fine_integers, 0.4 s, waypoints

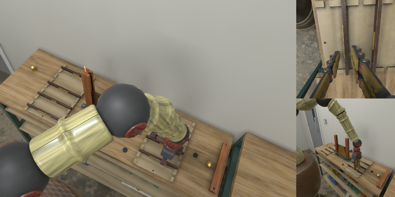R 493 -298 57, 0 0 -100, 100 1 0, 27. Base. Camera 72 -278 1103, 54 15 -83, 42 -90 12
49340,-29818,5710,22140,22276,20,2733,0,0,0

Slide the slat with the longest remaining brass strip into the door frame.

49448,-29804,3243,22046,22400,7,36,9,-47,4
